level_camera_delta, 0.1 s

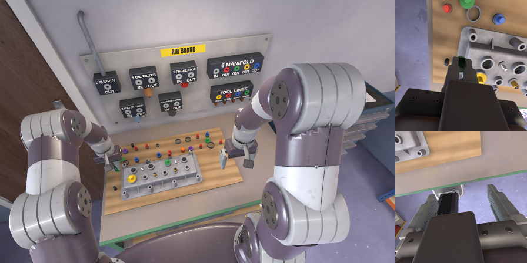R 142 600 362, 0 100 0, 97 0 23, 94. L -361 737 419, -1 100 0, 97 0 24, 12. Base. Camera 851, 0 76 65, 100 0 0

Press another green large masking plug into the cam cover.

R500500501500500500500 L548496507500505499488 B500500500
